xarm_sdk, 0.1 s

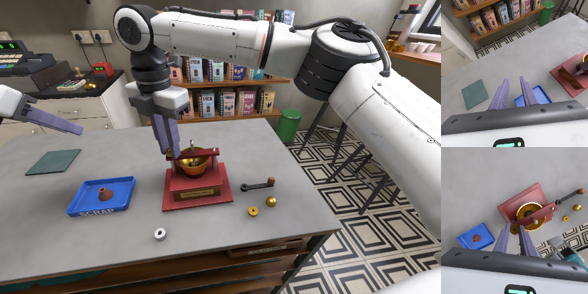R 511 -26 152, 0 0 -100, -76 -65 0, 25. L 630 202 199, 51 -35 -79, -58 -82 0, 32. Base. Camera 150 -30 434, 73 -27 -63, -35 -94 0
right.set_servo_cartesian([511.2, -26.3, 151.5, 179.9, -0.1, -49.1])
right.set_gripper_position(163)
left.set_servo_cartesian([630.3, 202.0, 198.9, -179.7, -38.2, -35.3])
left.set_gripper_position(212)
base.move(0.0, 0.0, 0.0)

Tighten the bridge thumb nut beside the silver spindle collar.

right.set_servo_cartesian([511.2, -26.3, 150.7, 179.9, -0.1, -76.7])
right.set_gripper_position(0)
left.set_servo_cartesian([630.2, 202.2, 199.3, -179.7, -38.2, -35.3])
base.move(-0.1, 0.0, 0.0)
